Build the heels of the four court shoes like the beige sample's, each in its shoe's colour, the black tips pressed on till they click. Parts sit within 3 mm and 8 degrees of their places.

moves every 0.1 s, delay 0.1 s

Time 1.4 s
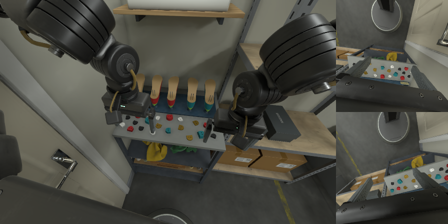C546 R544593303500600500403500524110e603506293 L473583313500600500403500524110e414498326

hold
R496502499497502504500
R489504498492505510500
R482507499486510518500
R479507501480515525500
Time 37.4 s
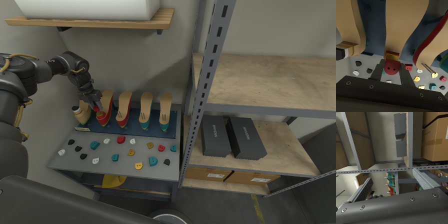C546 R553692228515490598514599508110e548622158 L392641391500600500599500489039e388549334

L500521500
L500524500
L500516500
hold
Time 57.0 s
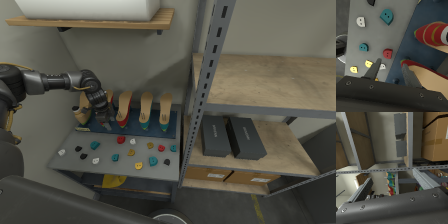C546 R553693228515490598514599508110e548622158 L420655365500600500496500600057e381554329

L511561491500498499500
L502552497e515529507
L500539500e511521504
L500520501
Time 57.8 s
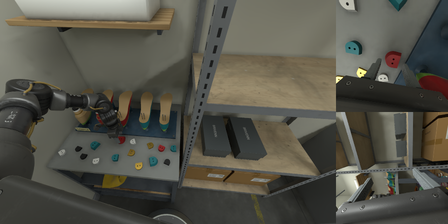C546 R553693228515490598514599508110e548623158 L423678363501600500494500600057e388568332

hold
hold
L500499500
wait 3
L500510500
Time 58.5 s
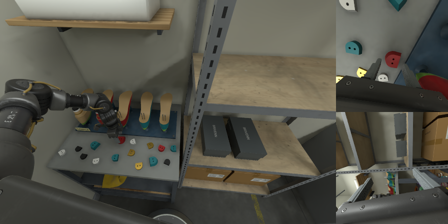C546 R553693228515490598514599508110e548623158 L423677363501600500494500600057e387568332

L501520500
L501524500499501501500
L501520501500501501488
L500513500500500500500
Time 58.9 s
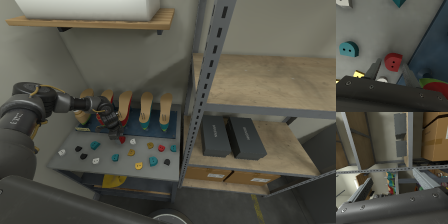C546 R553693228515490598514599508110e548623158 L423684363500600500495500600057e391573333

L500506500
hold
hold
hold
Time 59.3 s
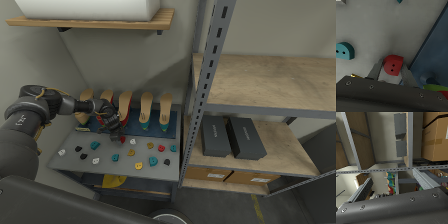C546 R553693228515490598514599508110e548623158 L423687363500600500495500600048e391574333

L500500500500500500496
hold
hold
L500485500
L500468500
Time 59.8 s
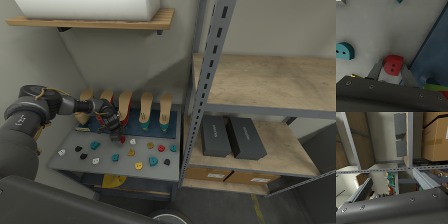C546 R553693228515490598514599508110e548623158 L423687363500600500495500600048e390573332

L500450500e485466498
L500440499
L501434500
L501432502
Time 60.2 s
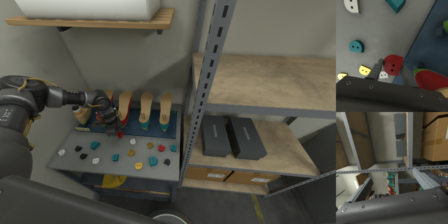C546 R553692228515490598514599508110e548622158 L423666363500600501495499600048e384559331

L501435509499504501500
L501442521499508501500
L503457538499511500500e519474512
L505475551500511500500e531483519
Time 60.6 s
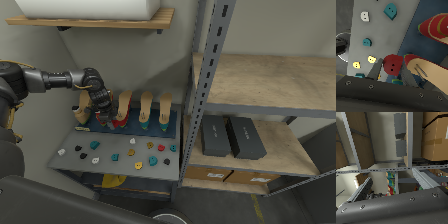C546 R553692228515489598514599508110e548622158 L423642368500600500502500600048e385547332

L505492549500507500500e536495521
L504501539e531500517
L502503521501501500500e517504509
Le506502503
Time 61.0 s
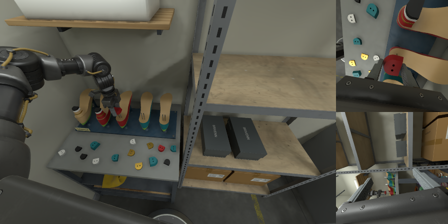C546 R553693227515490598514599508110e548623158 L425639385500600499510501599048e396546337

hold
hold
hold
hold
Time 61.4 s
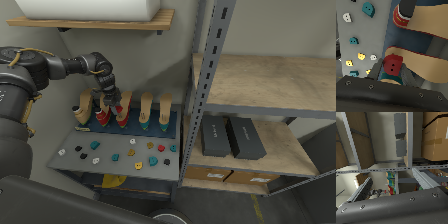C546 R553693228515489598514599508110e548623159 L425639386500600500511500599048e396546338

L500502501
L500504501
L500510500
L501515500
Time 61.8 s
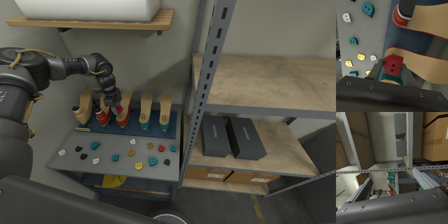C546 R553693228515490598514599508110e548623159 L425641387500600500510500599048e397548338

L501523500
L500529500
L500530500
L500527500
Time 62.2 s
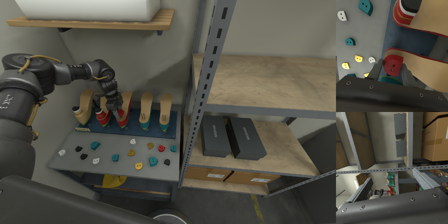C546 R553693228515490598514599508110e548623159 L425649386500600500511500599048e398552339

L500516500
L500506500
hold
hold
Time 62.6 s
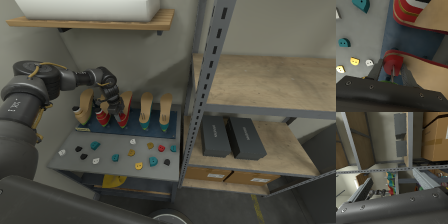C546 R553693228515490598514599508110e548623159 L425656387500600501510499599048e399557339

L501502500499500500513
hold
hold
hold
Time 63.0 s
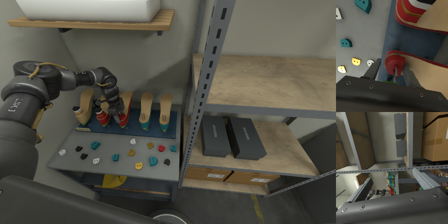C546 R553693228515489598514599509110e548623160 L425655387500600501510499599060e399557340

L500503503
hold
hold
L500487503
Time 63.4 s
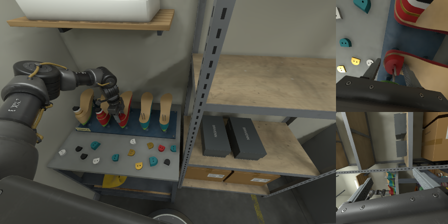C546 R553693228515489598514599508110e548623160 L425655387500600500510500599060e399557340

L500470501
L499456489e482470491
L498455473500500500497e473470485
L500474455500502500497e468482481
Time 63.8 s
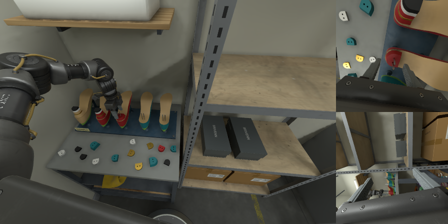C546 R553692227515490598514599508110e548622157 L425641382500600500510500599061e392547335

L505499444500503500500
L513528446499504500500
L521544454499505500500
L526552459499505500500
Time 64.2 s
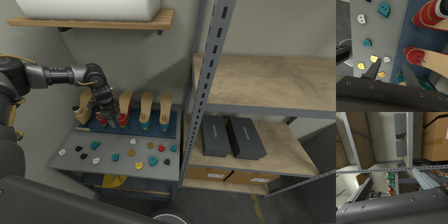C546 R553693228515490598514599508110e549623158 L429648362500600501516499599058e385550332

L528552461499506500500
L527552460500506500500e518532509
L525550463500505500500
L519544471500504500500
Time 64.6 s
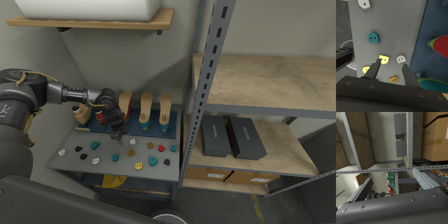C546 R553693228515490598514599508110e548623158 L439668347499600500523500597058e391563335

L512534482
L505519492
L502508497
hold
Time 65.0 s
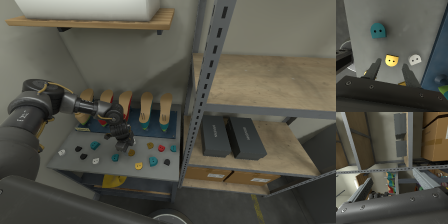C546 R553693228515490598514599508110e548623158 L442678342499600500525500597058e395570335

hold
hold
L500509501500499500500
L500519500
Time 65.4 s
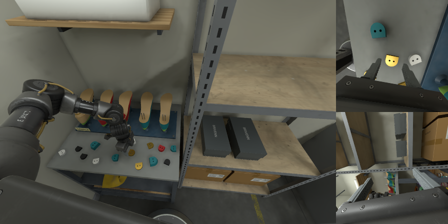C546 R553693228515490598514599508110e548623158 L443679342500600500524500597058e395571335

L500524499500499499500
L501520500500499499481
L501513500
hold
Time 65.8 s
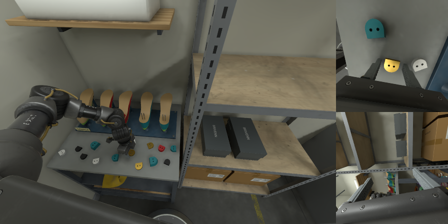C546 R553693228515490598514599508110e548623158 L443687342500600500523500597057e397577335

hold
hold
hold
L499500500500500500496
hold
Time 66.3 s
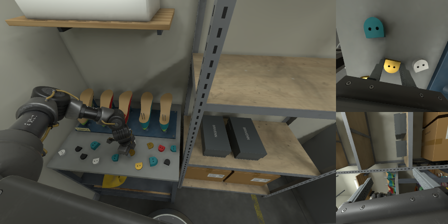C546 R553693228515490598514599508110e548623158 L443687342500600500523500597042e396577335

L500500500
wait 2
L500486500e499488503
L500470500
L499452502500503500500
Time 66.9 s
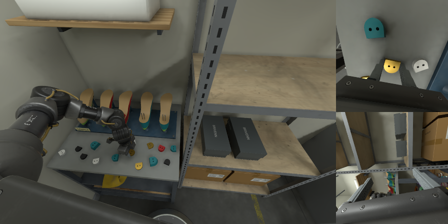C546 R553693228515490598514599508110e548623158 L443683342500600500523500597041e395572335

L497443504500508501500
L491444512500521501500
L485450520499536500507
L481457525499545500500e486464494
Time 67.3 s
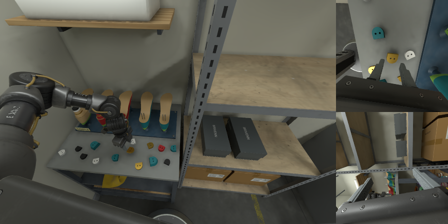C546 R553693228515490598514599508110e548622158 L440662345500600501541500591038e389558334

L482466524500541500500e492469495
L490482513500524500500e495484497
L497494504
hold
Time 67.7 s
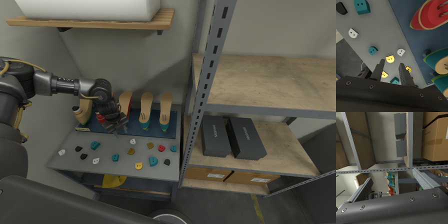C546 R553693228515490598514599508110e548623158 L435652352501600500577500564039e387551333

L500500500500500500505
L504500495500497500500
L511501487500492500506
L516513483500483500500
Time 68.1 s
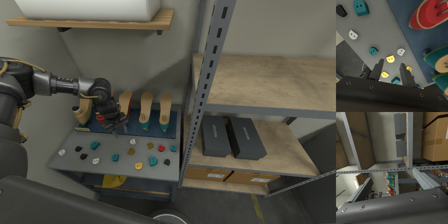C546 R553693228515490598514599508110e548623158 L436652351501600500575500566050e387551333

L514533485500474501505
L511548488500469501500
L508553491500468500500
L505547494500475500500e511532502
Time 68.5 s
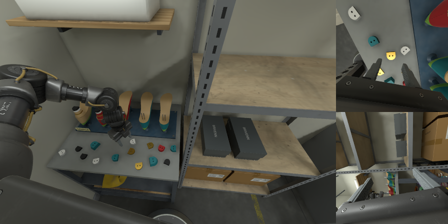C546 R553693228515490598514599508110e548623158 L441665346499600500548500588055e392563335

L502535497500485500500e509523501
L501520498501493500500e507513501
L501508499
hold
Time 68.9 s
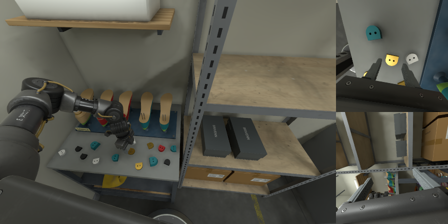C546 R553693228515490598514599508110e548623158 L442677344499600500530500595055e395570336

L500500500
hold
L500502500
L500511500
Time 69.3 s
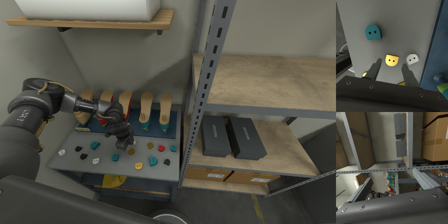C546 R553693228515490598514599508110e548623158 L442677344500600500530500595055e395570336

L500520500
L499523500499499500500
L500520500500499500484
L500512501500500500500
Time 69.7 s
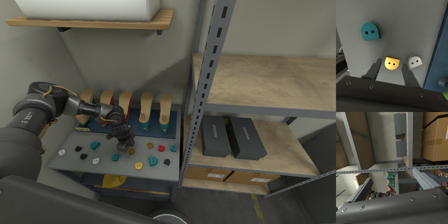C546 R553693228515490598514599508110e548623158 L442684344500600500530500595055e397574336

hold
hold
hold
hold
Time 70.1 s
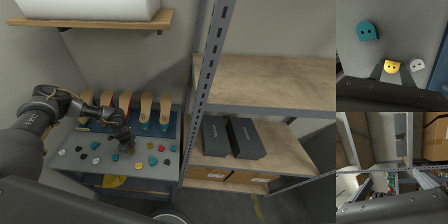C546 R553693228515490598514599508110e548623158 L442687344500600500530500595042e397576335

L499501499500500500496
hold
hold
L500501500
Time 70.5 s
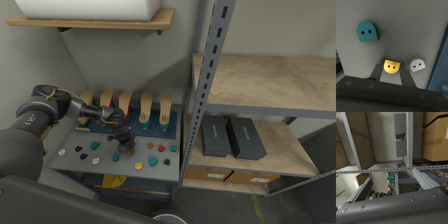C546 R553693228515490598514599508110e548623158 L442687344500600500530500595042e397576335

hold
L500490500
L500474500500502500500
L500453501500507500500
L501438500500514500500e489457502
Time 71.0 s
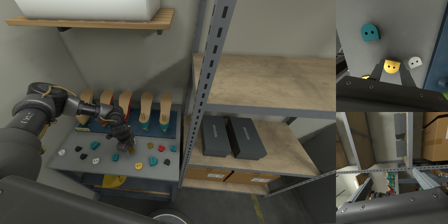C546 R553693227515490598514599508110e548623158 L442678344500600500533500594042e394570335

L499431503499522500500e489450501
L496430507499528500500e488449498
L487437518499536501500
L477447532500543501500
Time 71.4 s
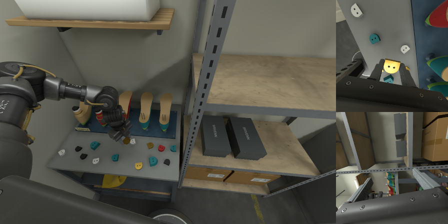C546 R553693228515490598514599508110e548623158 L440651347500600500565500576042e389551334

L469461546500548500500
L464473555500550500500
L468485561500547500500e507486503
L477493565500541500500e523491513
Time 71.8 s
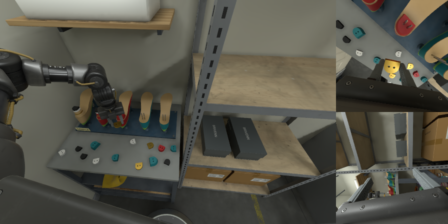C546 R553693228515490598514599508110e549623159 L428639368500600499598500521042e387543332

L488498561501530500500e531501518
L497502550501520501500e530508517
L501503531501511501500
L502502513
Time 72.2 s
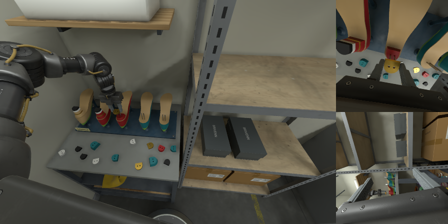C546 R553693227515490598514599508110e548623158 L424639387500600499599500490042e398544338

hold
hold
hold
hold
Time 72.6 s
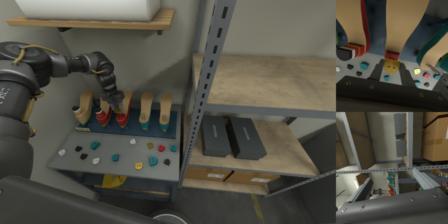C546 R553693228515490598514599508110e548623158 L425639388500600500599500489042e399544339

hold
L500501500
hold
hold
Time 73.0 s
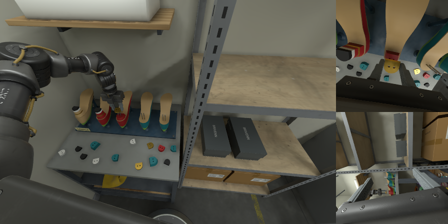C546 R553693228515490598514599508110e548623158 L425639388500600500599500489042e399544339

hold
L500502500
L500504500500499500500
L499507500
L500511500
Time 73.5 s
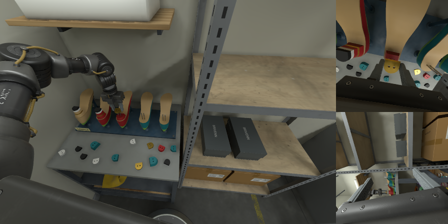C546 R553693228515490598514599508110e548623158 L425641388500600500599500490042e399545339

L500515500
L501519500
L500520500
L500518500
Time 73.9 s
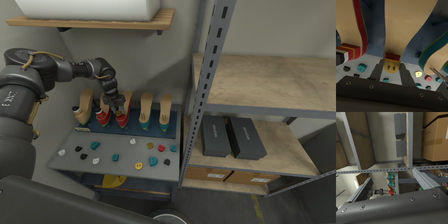C546 R553693228515490598514599508110e548623158 L425648388500600500599500490042e400550340

L500511500
L500504500
hold
hold
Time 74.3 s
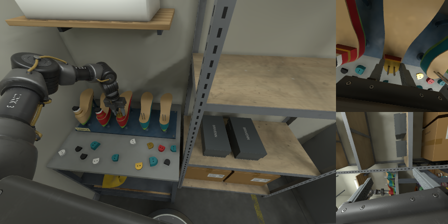C546 R553693228515490598514599508110e548623158 L425651388500600500599500490042e401551340

hold
L500501500500500500513
hold
hold
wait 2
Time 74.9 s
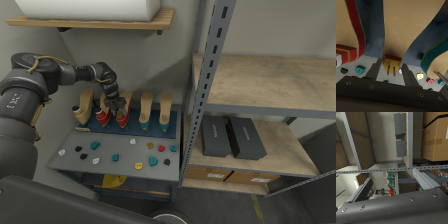C546 R553693228515490598514599508110e548623158 L425651388500600500599500490055e401552340

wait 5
L500499500
hold
hold
hold
L498498484
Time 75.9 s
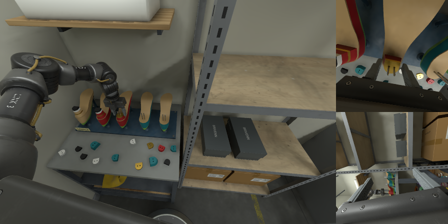C546 R553693228515490598514599508110e548623158 L425651388500600500599500490055e401551340

L498496467500499500500
L506497452500494500500
L520501448500488500500
L540508456500479500500
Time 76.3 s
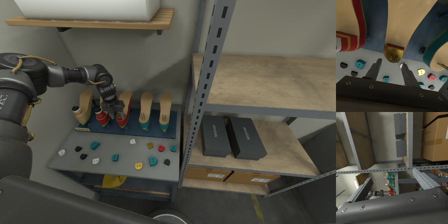C546 R553693228515490598514599508110e548623158 L426650375500600500600500495055e390550335

L555514470500472500500e523511513
L565518478500467500500
L566518479499466500497
L564517477499466499500
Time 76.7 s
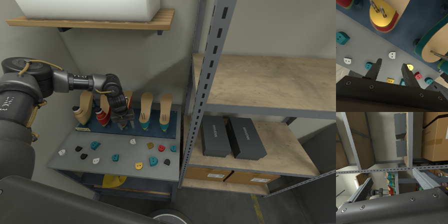C546 R553693227515490598514599508110e548623158 L447655362499600500595501533055e402556340

L564517477500466499500
L564517477500466500500
L564519478500467500500e556523509
L560523480500469500500
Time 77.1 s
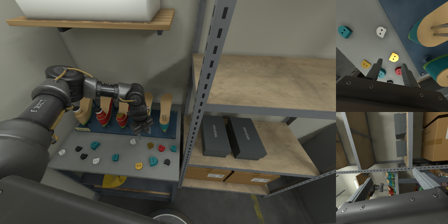C546 R553693228515490598514599508110e548623159 L473662353500600500570501571052e423566345

L551529483500474500500
L531533489500483499500
L512532495501493499500
L500521500
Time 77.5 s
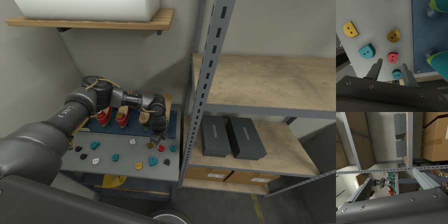C546 R553693228515490598514599508110e548623158 L489674347500600499545501589052e436577344

L499509501
L500501501500500500500
hold
hold
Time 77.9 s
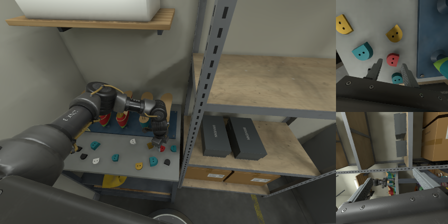C546 R553693228515490598514599508110e548623158 L489678347500600500545500589052e437578343

L500510500
L500520500
L500524500
L500520500500500500483
